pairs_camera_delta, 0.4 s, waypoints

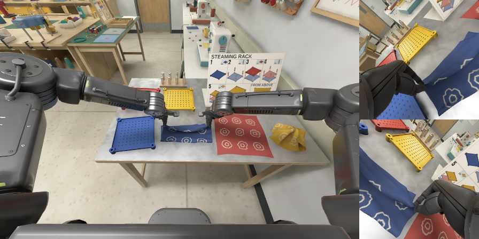R 141 21 625, 1 77 64, -5 -63 77, 0, tips 7 33 105, 14 41 105, 5 38 53, -8 36 47, -18 35 43. L -72 21 625, -1 77 64, -5 64 -77, 0, tips 13 -33 105, 14 -43 106, 5 -38 52, -9 -36 47, -18 -35 43. Base. Head 0 50. Camera 564, 0 -64 -77

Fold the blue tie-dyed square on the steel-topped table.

R: position x=+0 y=+5 z=+34 rotation rx=+2.1 ry=-0.1 rz=+0.0 grip=+1 thumb thumb_x=+6 thumb_y=+15 thumb_z=-5 index index_x=+3 index_y=-13 index_z=-6 middle middle_x=+0 middle_y=+0 middle_z=+0 ring ring_x=+0 ring_y=+0 ring_z=-1 little little_x=+1 little_y=-1 little_z=+1 | L: position x=+1 y=+4 z=+34 rotation rx=+2.2 ry=+0.1 rz=+0.0 grip=+1 thumb thumb_x=+1 thumb_y=-14 thumb_z=-6 index index_x=+3 index_y=+14 index_z=-6 middle middle_x=+0 middle_y=+0 middle_z=+0 ring ring_x=+0 ring_y=+0 ring_z=+0 little little_x=+1 little_y=+1 little_z=+1 | base forward=+0 left=+0 turn_left=+0.0
